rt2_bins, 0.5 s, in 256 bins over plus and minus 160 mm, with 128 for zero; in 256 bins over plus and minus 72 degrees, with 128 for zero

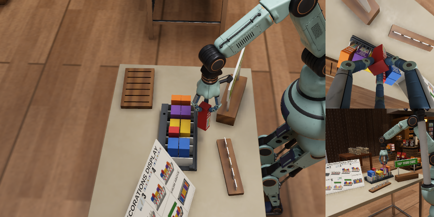R 435 224 204, 2 0 -100, 2 100 0, 31, tips 0 -24 146, 19 11 146, -22 13 146. Base. Camera 494 1274 1389, 7 -65 -75, -100 -8 -2

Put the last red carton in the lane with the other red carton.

0 165 178 126 127 128 178 225 128 128 128 128 128 128 128 128 128 128 128 128
